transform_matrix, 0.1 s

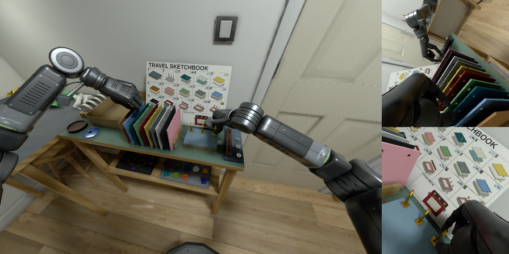R 595 -71 859, 18 10 -98, 95 24 20, 9, tips 15 29 124, 15 64 126, 6 43 74, -10 40 66, -22 40 59. L 583 265 964, 41 -6 -91, 14 99 0, 1, tips 15 -35 124, 16 -58 126, 6 -43 75, -10 -40 66, -22 -39 60. Base. Head 4 33. Camera 173 7 1259, 73 6 -68, 7 -100 -1
right matrix: -0.252 0.951 0.178 0.595 0.966 0.237 0.102 -0.071 0.054 0.198 -0.979 0.859; gripper: 0.009; thumb: 0.015 0.029 0.124; index: 0.015 0.064 0.126; middle: 0.006 0.043 0.074; ring: -0.010 0.040 0.066; little: -0.022 0.040 0.059
left matrix: -0.900 0.141 0.413 0.583 0.130 0.990 -0.055 0.265 -0.417 0.004 -0.909 0.964; gripper: 0.001; thumb: 0.015 -0.035 0.124; index: 0.016 -0.058 0.126; middle: 0.006 -0.043 0.075; ring: -0.010 -0.040 0.066; little: -0.022 -0.039 0.060
base: 0.000 0.000 0.000
head: 0.068 0.571

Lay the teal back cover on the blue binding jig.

right matrix: -0.252 0.951 0.179 0.593 0.966 0.237 0.102 -0.072 0.055 0.199 -0.979 0.876; middle: 0.006 0.044 0.074; ring: -0.010 0.040 0.065; little: -0.021 0.039 0.059
left matrix: -0.899 0.141 0.414 0.583 0.130 0.990 -0.056 0.265 -0.417 0.004 -0.909 0.964; index: 0.016 -0.059 0.126; little: -0.021 -0.039 0.060
